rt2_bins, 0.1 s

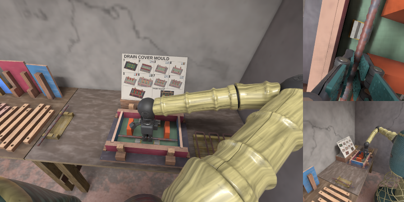R 488 -318 843, 4 -2 -100, 95 -31 4, 11. Base. Camera 66 -222 1492, 72 -19 -67, -23 -97 3

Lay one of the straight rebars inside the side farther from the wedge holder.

0 128 128 128 128 128 128 238 128 128 128
